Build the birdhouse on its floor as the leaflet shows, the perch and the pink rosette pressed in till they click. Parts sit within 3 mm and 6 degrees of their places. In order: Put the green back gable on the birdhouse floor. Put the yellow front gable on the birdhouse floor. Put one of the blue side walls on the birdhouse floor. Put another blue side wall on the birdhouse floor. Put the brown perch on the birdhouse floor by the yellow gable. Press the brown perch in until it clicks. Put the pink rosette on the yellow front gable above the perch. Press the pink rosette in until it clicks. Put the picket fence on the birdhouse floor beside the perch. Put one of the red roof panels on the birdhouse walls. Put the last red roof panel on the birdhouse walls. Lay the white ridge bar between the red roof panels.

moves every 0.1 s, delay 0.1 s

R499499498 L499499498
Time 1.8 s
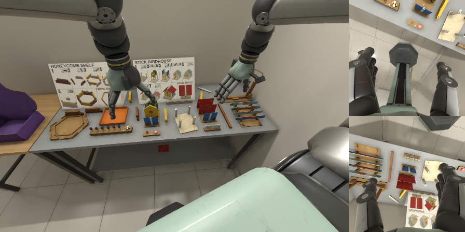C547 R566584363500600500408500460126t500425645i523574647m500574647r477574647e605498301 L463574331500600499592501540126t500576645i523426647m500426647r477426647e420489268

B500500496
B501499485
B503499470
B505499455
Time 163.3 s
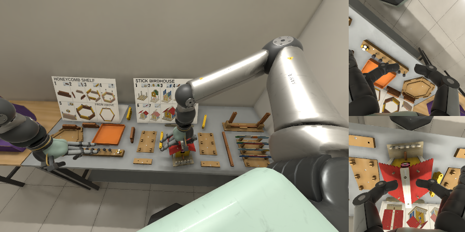C547 R509639329500600502401500484033t500474629i523603629m500525630r477602629e574534340 L390627302500600500417500444028t500524629i523397629m500478630r477399631e364530238

R501482499t500490504m500510504
R502475499t500488509m500511509
R508473501500497500500t500489512m500512513e513485493
R517474503500493500500t500489512m500511512e522485489
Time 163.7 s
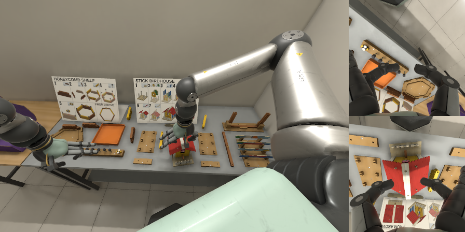C547 R510631329500600502401500484056t500463634i523603629m500537637r477602629e576531339 L390627302500600500417500444028t500524629i523397629m500478630r477399631e364530238

R529481506500488500500t500491508m500509507e533492485
R539489508499484500500e542502482
R545493510499482500500e546507478
R546494510500481500500t500499500
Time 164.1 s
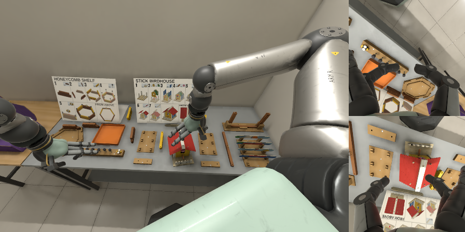C547 R523624333499600501406500465078t500452645i523603629m500547646r477602629e590528332 L390627302500600500417500444028t500524629i523397629m500478630r477399631e364530238

R547495510500480499500
R546494510500480499500t500499500
R545494510500481499500
R541495509500482499500e526510475
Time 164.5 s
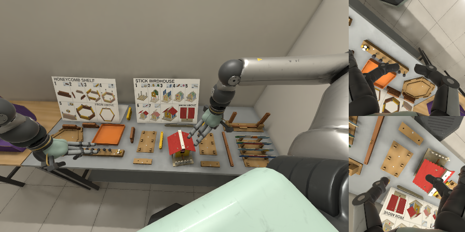C547 R543621338499600501421500439079t500451645i523603629m500548646r477602629e610533320 L390627302500600500417500444028t500524629i523397629m500478630r477399631e364530238

R532496507499486499500e518502481
R522497504500491499500e508497488
R511498501500495499500
hold
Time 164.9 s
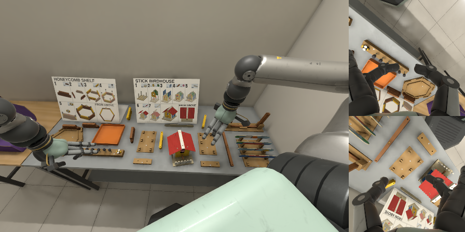C547 R555620341499600500433499426079t500450645i523603629m500548646r477602629e619536311 L390627302500600500417500444028t500524629i523397629m500478630r477399631e363530238

hold
hold
hold
hold
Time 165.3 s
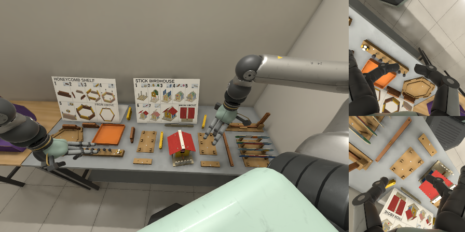C547 R555620341500600500434499425079t500450645i523603629m500548646r477602629e620536310 L390627302500600500417500444028t500524629i523397629m500478630r477399631e364530238

hold
hold
hold
hold
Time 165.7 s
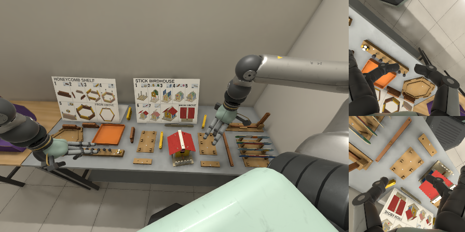C547 R555620341500600500434500425079t500450645i523603629m500548646r477602629e620536310 L390627302500600500417500444028t500524629i523397629m500478630r477399631e364530238

hold
hold
hold
hold
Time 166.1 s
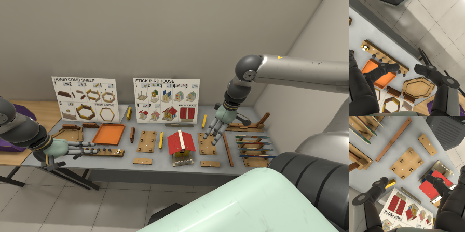C547 R555620341500600500434500425079t500450645i523603629m500548646r477602629e620536310 L390627302500600500417500444028t500524629i523397629m500478630r477399631e364530238

done
